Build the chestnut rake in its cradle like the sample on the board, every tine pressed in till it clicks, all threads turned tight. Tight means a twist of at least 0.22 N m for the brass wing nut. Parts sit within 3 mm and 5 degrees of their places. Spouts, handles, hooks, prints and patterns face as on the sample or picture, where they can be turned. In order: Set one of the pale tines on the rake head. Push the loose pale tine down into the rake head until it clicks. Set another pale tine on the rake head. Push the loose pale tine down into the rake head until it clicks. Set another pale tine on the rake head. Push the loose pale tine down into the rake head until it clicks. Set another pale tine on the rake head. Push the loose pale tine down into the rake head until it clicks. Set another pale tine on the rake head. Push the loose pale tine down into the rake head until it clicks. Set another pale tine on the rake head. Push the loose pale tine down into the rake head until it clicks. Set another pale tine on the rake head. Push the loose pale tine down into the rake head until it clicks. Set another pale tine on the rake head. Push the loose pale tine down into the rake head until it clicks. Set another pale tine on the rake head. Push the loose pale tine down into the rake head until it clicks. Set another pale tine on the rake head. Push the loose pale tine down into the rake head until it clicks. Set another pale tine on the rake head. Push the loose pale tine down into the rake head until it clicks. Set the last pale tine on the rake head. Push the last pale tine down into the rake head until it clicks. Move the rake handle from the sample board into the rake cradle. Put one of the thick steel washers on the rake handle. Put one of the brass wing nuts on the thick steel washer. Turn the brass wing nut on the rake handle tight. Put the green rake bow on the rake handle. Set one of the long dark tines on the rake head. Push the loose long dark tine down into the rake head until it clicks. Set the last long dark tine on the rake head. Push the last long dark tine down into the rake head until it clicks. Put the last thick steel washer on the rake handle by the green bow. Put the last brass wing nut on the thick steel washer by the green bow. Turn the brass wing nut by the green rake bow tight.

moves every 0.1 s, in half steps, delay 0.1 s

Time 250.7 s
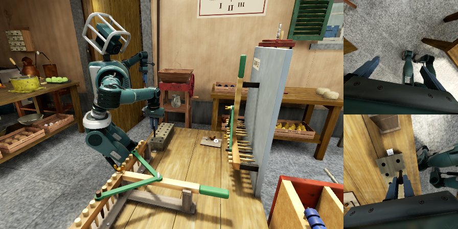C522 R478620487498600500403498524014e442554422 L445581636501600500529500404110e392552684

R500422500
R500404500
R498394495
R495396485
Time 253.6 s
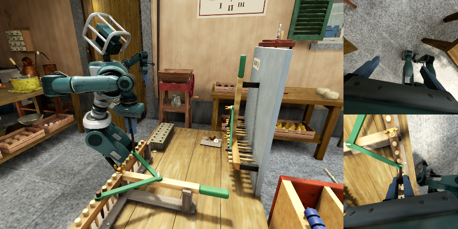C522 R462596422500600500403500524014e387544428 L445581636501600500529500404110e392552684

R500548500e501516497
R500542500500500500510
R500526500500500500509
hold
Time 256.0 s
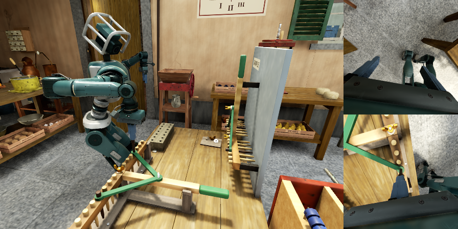C522 R462603422501600500403501524000e387546428 L444581636501600500529500404110e392552684

R500564500
R500562500
R500550500
R499538498
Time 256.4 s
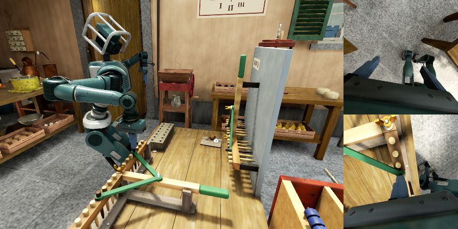C522 R462614422501600500403501524000e388547427 L445581636501600500529500404110e392552684

R499528498
hold
hold
R499502498501498502500
R503478501500492500500e496504502
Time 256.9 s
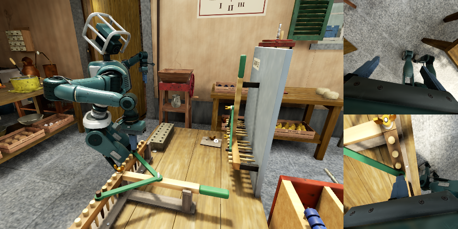C522 R462614422500600500403500523000e388547427 L444581636501600500529500404110e392552684

R524460514499482494500
R546456530500474489500
R567482543497468488500
R576506547497466488500
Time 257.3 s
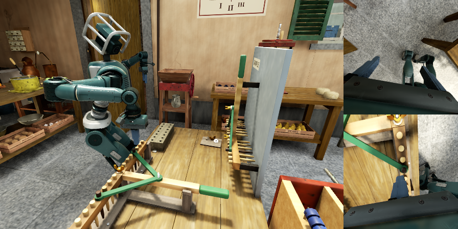C522 R471607428507600499400507506000e392548425 L445580636501600500529500404110e392552684

R578518548495464489500e562512477
R579520550494464487500e563516479
R579518550494466487500e569512483
R578518548494466487500e568508485
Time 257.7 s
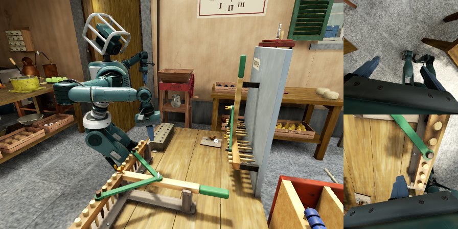C522 R486610437515599499403514483000e406550420 L445580636501600500529500404110e392552684

R578520548493466488500e574510489
R579518550492466486500e578508494
R576518549490466487500e575510497
R578518548490466487500
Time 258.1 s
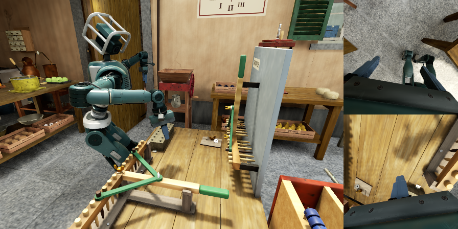C522 R503614448524597498412521458000e423552419 L445580636501600500529500404110e392552684

R578520548488466488500
R578518548488466488500
R577516551488466488500
R577516551488466488500
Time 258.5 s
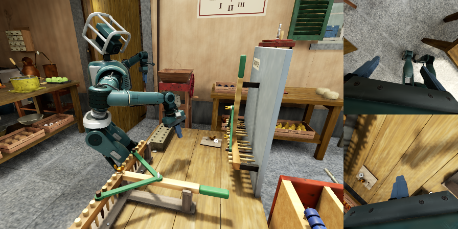C522 R521619460534594497430523433000e440554421 L445581636501600500529500404110e392552684

R578518548486468489500
R578518548485468487500
R576518549484468488500
R576516549484468488500
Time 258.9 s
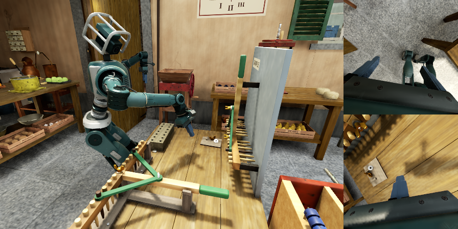C522 R536622469542591497448521417000e456558427 L445581636501600500529500404110e392552684

R578516548482470488500
R578518548482470488500
R576518547482470488500e562512547
R575518546483472490500
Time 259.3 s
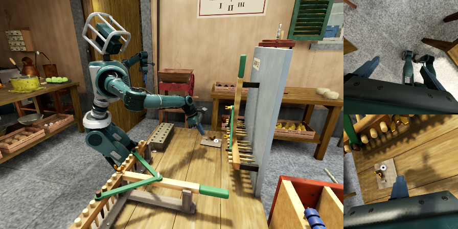C522 R553626480550586495469513406000e470562437 L445581636501600500529500404110e392552684

R571518536485478491500
R562524527488482492500
R558528518491486495500
R557530514494490496500
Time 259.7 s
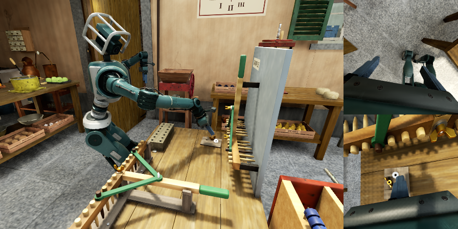C522 R567631487556583495486504401000e480565447 L445580636501600500529500404110e392552684

R552532510494492496500
R542528506497494497500
R525516502
R509506500499500498500
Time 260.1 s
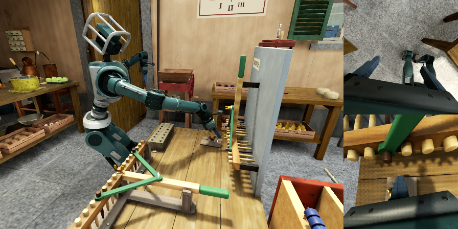C522 R577637489558582495491501400000e485568454 L445581636501600500529500404110e392552684

hold
hold
hold
R501502508500504500540
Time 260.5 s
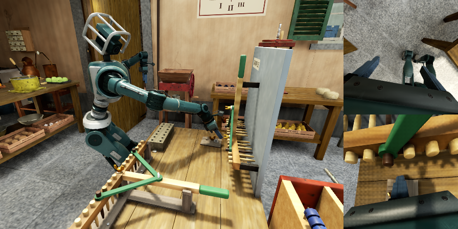C522 R578637489558581495491500400000e485568454 L445581636501600500529500404110e392552684

R505504515500508500540
R506506519500510500540
R506504519500512500540
R506504519500512500535
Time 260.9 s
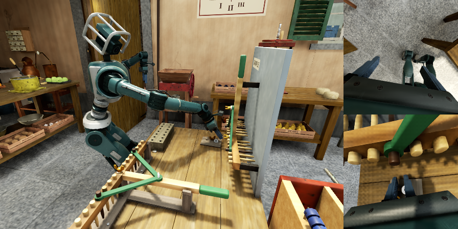C522 R579638493558581491484500401026e488569459 L445581636501600500529500404110e392552684

R506506519500510500500
R505510517500510500500
R504514514500508500500
R501518508
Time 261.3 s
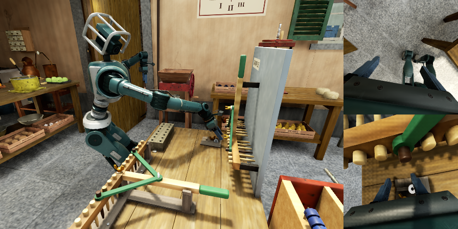C522 R580640497557581487477500403052e490571464 L445581636501600500529500404110e392552684

R499520503
R494516501
R488510503
R484504503
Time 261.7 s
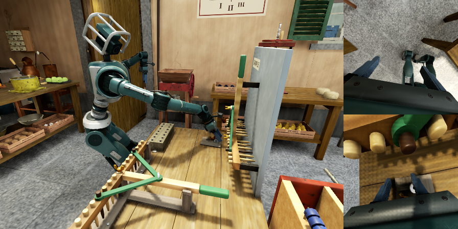C522 R579643497557581487477500403052e490572464 L445581636501600500529500404110e392552684

R484502503
R484500503
R483500505
R483500505
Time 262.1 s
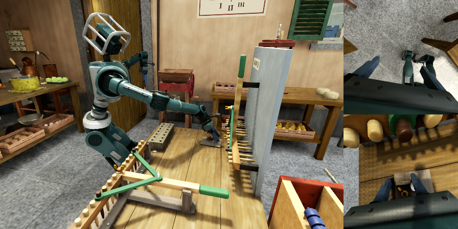C522 R575644498557581487477500403052e489572462 L445581636501600500529500404110e392552684

R485500505
R490500502
hold
hold
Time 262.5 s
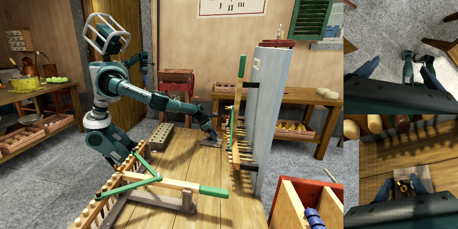C522 R573644499557581487477500403052e488572460 L445581636501600500529500404110e392552684

hold
R495502502
R487502506
R483502505
R483502505
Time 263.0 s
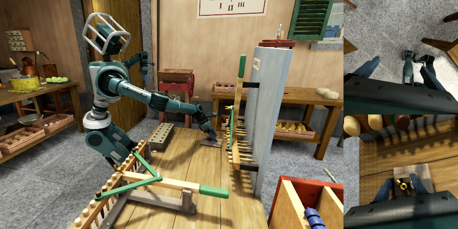C522 R571643500557581487477500403052e487572459 L445581636501600500529500404110e392552684

R485504500
R486504498
R484504494
R484500494501502502500
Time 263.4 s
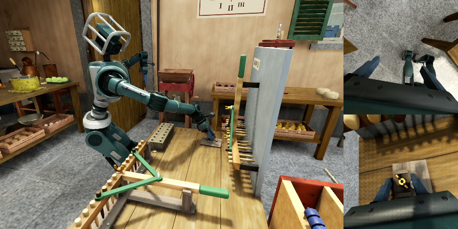C522 R568644499557581487477500403052e486572457 L445581636501600500529500404110e392552684

R491484495507510506500
R497466499515518509500
R499466498518524512500
R496478495520526515479
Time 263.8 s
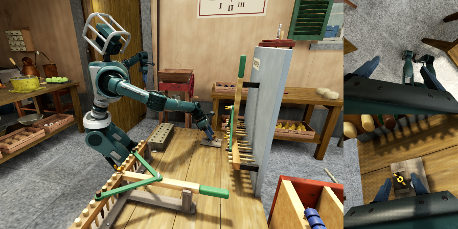C522 R566638498549586488463508407052e486569456 L445581636501600500529500404110e392552684

R495488493520528515500
R492494492519530513500
R492498492517530514500
R492500492518528516500
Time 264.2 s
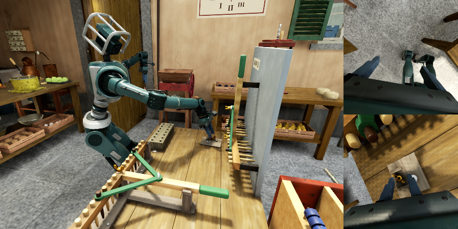C522 R565637497538592491445514417031e486569456 L445581636501600500529500404110e392552684

R492502492515530515500
R490502491514530516500
R490502493514530516500
R492502492512532517500
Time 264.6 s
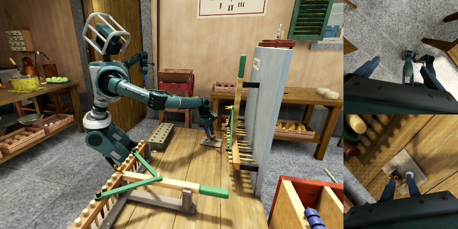C522 R563637495525597494427515433031e487569458 L445581636501600500529500404110e392552684

R491502491512532517500
R491502491510530517500
R491502491510530517500
R490502493507532516500
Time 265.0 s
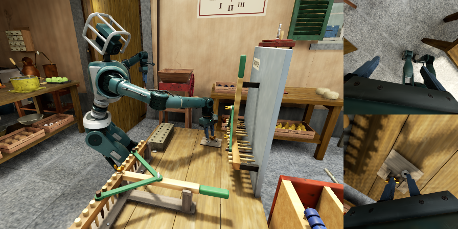C522 R561638493511599498412509453031e489570461 L445581636501600500529500404110e392552684

R490502491505532517500
R492500492505530517500
R496500495505518511500
R499500498502506504500
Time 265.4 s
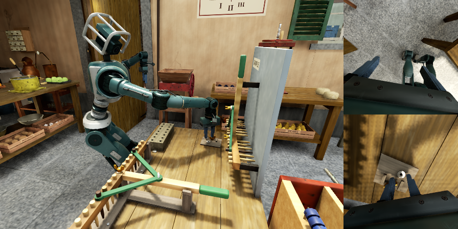C522 R560638492500600501404500472031e490570464 L445581636501600500529500404110e392552684

hold
R500500500
hold
hold
hold
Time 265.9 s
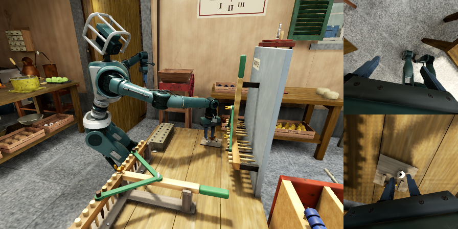C522 R559638492500600500404500472031e490570464 L445581636501600500529500404110e392552684

R500518500500504500500
R501536502500508500500
R501540502500508500500
R501530502499506498500
